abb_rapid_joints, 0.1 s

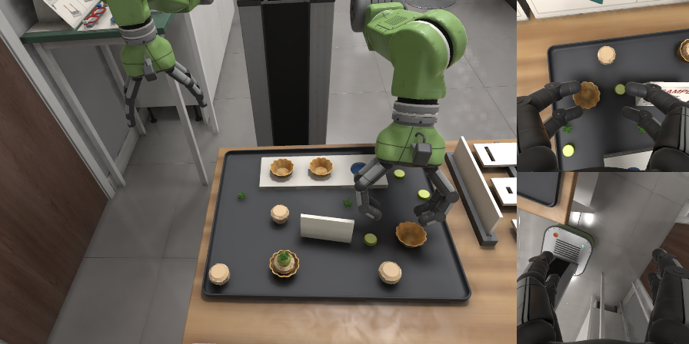R joints 4 -44 92 70 105 165 166, 400 -216 987, 0 0 -100, 42 -91 0, 126, tips 18 -74 147, 18 74 147, -18 74 147, -18 -74 147. L joints 5 -12 62 60 157 95 -129, 623 219 939, 51 -6 -86, -10 -99 1, 52, tips 18 34 133, 18 -34 133, -18 -34 133, -18 34 133. Torso joints 745. Base. Camera 961 86 1413, -66 -15 -73, -12 99 -10
T_ROB_R: MoveAbsJ [3.5,-43.8,92.1,70.3,105.0,165.0,166.3], vmax, fine, tool0;
T_ROB_R: g_MoveTo 126.1;
T_ROB_R: Set_thumb [18.4,-73.8,146.7];
T_ROB_R: Set_index [18.4,73.6,146.7];
T_ROB_R: Set_middle [-18.4,73.6,146.7];
T_ROB_R: Set_ring [-18.4,-73.6,146.7];
T_ROB_L: MoveAbsJ [5.0,-12.3,62.0,60.2,157.3,95.3,-129.2], vmax, fine, tool0;
T_ROB_L: g_MoveTo 51.8;
T_ROB_L: Set_thumb [18.4,33.8,133.4];
T_ROB_L: Set_index [18.4,-34.0,133.1];
T_ROB_L: Set_middle [-18.4,-33.7,133.0];
T_ROB_L: Set_ring [-18.4,33.7,133.2];
Set_torso [744.7];
Set_base [0.0,0.0,0.0];

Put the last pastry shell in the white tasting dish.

T_ROB_R: MoveAbsJ [3.5,-43.9,92.2,70.3,104.9,165.0,166.2], vmax, fine, tool0;
T_ROB_L: MoveAbsJ [6.8,-7.4,58.6,56.8,158.4,91.6,-127.8], vmax, fine, tool0;
T_ROB_L: g_MoveTo 51.9;
T_ROB_L: Set_index [18.4,-33.8,132.8];
T_ROB_L: Set_middle [-18.4,-33.4,133.1];
T_ROB_L: Set_ring [-18.4,33.3,133.3];
Set_base [0.1,-0.1,0.0];
